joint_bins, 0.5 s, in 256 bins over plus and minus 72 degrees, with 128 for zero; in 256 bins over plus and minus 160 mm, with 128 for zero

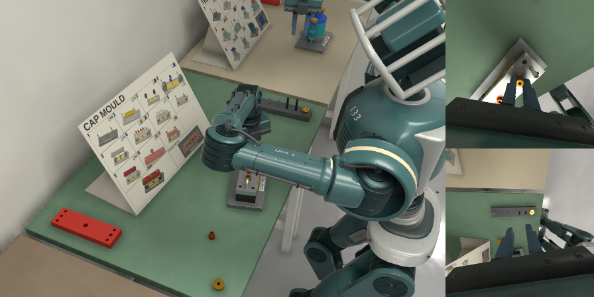R joints 128 73 -100 104 -72 112 -70, 379 -381 301, 0 0 -100, -97 -25 0, 24. L joints 99 14 -106 99 101 -72 36, 391 -19 86, -7 -8 -99, -71 -70 10, 14. Torso joints 399. Base. Camera 61 967 1046, 29 -68 -68, -92 -40 1

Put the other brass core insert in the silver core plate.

128 128 128 128 128 128 128 56 130 125 126 129 125 127 133 1 128 128 128 128
